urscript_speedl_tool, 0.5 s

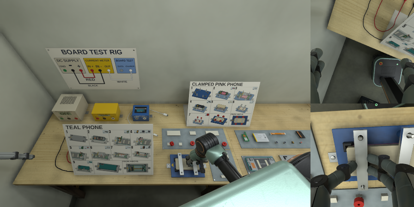R 209 788 265, -1 100 0, -100 -1 -1, 15, tips 0 -17 145, 12 15 146, -12 15 146. L -524 524 173, -6 98 16, 94 0 34, 126, tips 0 75 145, 12 -74 147, -12 -74 147. Base. Head -20 49. Camera 833, 0 76 65, 100 0 0

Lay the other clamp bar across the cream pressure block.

speedl(in_tool([0.000, 0.000, 0.000, 0.00, 0.00, 0.00]), a=5) # right
rq_move(206) # right
set_thumb([0.000, -0.022, 0.004]) # right
set_index([0.000, 0.017, 0.004]) # right
set_middle([0.000, 0.020, 0.004]) # right
speedl(in_tool([0.000, 0.000, 0.000, 0.00, 0.00, 0.00]), a=5) # left
rq_move(0) # left
set_thumb([0.000, 0.000, 0.000]) # left
set_index([0.000, 0.000, 0.000]) # left
set_middle([0.000, 0.000, 0.000]) # left
set_base([0.000, 0.000, 0.000])
set_head([0.00, 0.00])
